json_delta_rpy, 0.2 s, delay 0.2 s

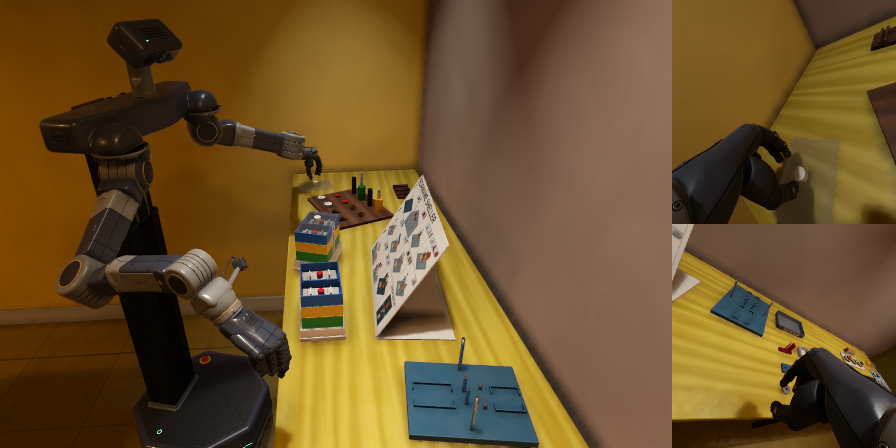R 548 -535 174, 8 -1 -100, 98 -16 8, 12, tips 15 28 124, 15 66 125, 6 43 74, -10 40 66, -22 39 60. L 303 752 60, 4 9 -99, -39 -91 -10, 34, tips 15 -22 125, 23 -71 125, 6 -71 125, -10 -40 66, -21 -39 60. Base. Camera 801 -1105 795, -19 87 -46, 98 20 -2

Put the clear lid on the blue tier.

{"right": {"position": {"x": 0.1, "y": 0.0, "z": -0.4}, "grip": 0.13}, "left": {"rotation": {"roll": -0.2, "pitch": 0.0, "yaw": 0.0}}}
